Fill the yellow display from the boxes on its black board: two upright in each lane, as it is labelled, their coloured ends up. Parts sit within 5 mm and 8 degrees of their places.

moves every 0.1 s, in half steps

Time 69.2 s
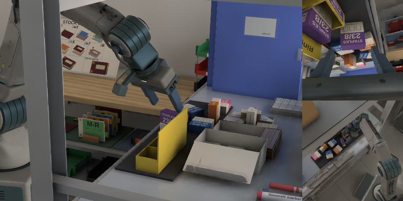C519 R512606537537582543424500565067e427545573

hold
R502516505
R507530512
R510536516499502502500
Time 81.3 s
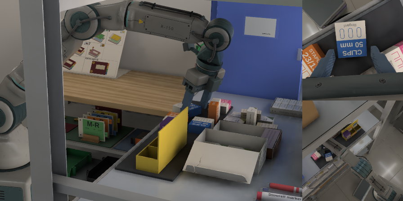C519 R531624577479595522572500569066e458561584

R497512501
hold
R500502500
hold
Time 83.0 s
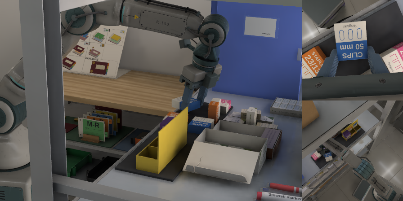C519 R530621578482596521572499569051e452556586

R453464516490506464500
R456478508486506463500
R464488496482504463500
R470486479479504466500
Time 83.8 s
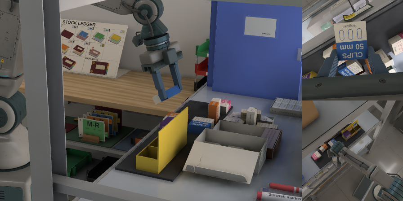C519 R515609570531595491570484569051e412538594

R474464404466500478500
R470466400465500479500
R465466395464502479500
R462470392464502479500
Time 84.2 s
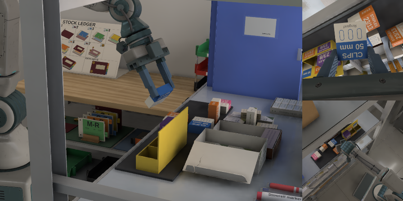C519 R509601550544584469568490572051e400536595

R460474391464502479500
R460480393466502478500
R463484394466502478500
R473488401469500477500
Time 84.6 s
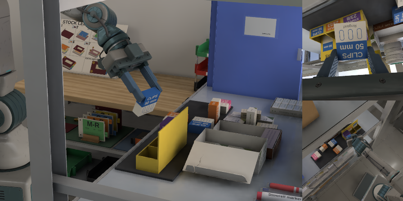C519 R501597528556567450568498573051e391536596

R487494414473496477500
R496498423478494476500
R505502432483488479500
R512506437488482479500
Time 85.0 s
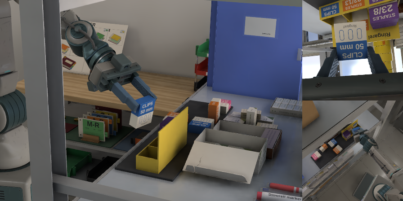C519 R499597512567549444564499577051e394536595

R518504438490480478500
R523506438494474475500
R526512444498470477500
R522522457504472482500e551512442
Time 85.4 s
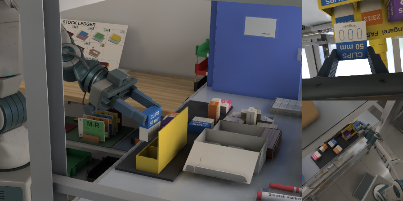C519 R503599500583535456549494587051e405537587

R515522474506478487500
R507514486505488494500
R504506495502494496500
hold
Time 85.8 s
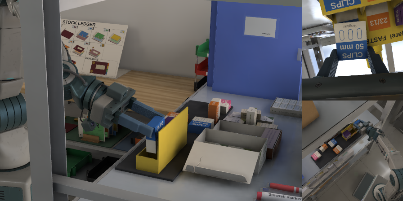C519 R505602496589531466539488591051e410539579

R499500502500500500500
hold
hold
R500498500
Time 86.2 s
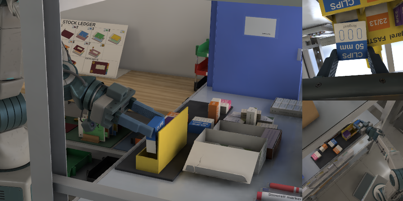C519 R505603496589531466539488591051e410539579

R500498500500500500507
R504502497
R510508493
R510514493502500501500
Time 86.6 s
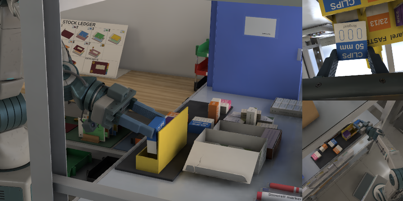C519 R506603496589531466539488591051e411539578

R504516495
R498512495
R495506491
R497506492
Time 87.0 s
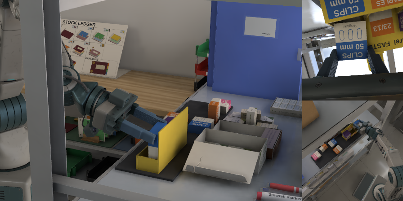C519 R506606495589532467539488591051e412540577

R499508497
R501516503493500501500
R503522508484500506500
R504524511483500508500
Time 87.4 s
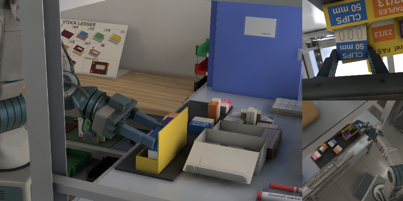C519 R506609495588531465539493592051e414540576

R503520508486500507500
R500518504
R502514501
hold
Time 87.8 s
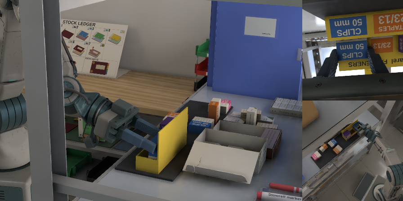C519 R507612496587532463539500592051e415541576

R500502500
hold
hold
R500500500500500500510
R500500500500500500508
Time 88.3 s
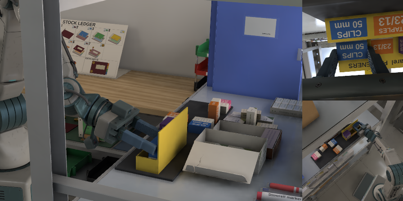C519 R507613496587532463539500592052e415541576

hold
R489496506
R474490512
R469482523502508505500
